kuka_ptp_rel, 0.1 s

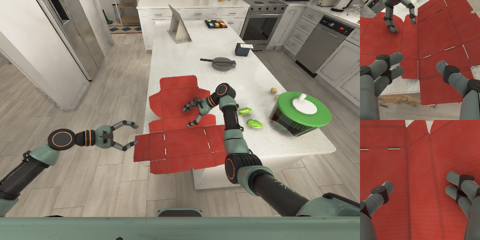R joints 34 -4 73 41 -101 4, 589 -37 87, 0 69 -72, 99 10 10, 80, tips 0 -49 146, 12 48 147, -12 48 147. L joints -16 56 122 100 -48 -6, 440 205 147, 38 -80 -47, -83 -6 -56, 50, tips 0 34 146, 12 -33 147, -12 -33 146. Torso joints 807. Base. Head 0 52. Camera 133 6 647, 61 0 -79, 0 -100 0

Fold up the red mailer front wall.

R: PTP_REL {A1 0.03, A2 0.12, A3 -0.09, A4 0.15, A5 0.02, A6 -0.06}
R: GRIP(79.9)
L: PTP_REL {A1 0.21, A2 -0.43, A3 0.06, A4 -0.50, A5 -0.37, A6 0.32}
SET_base({forward -10.7, left -16.4, turn_left 1.51})
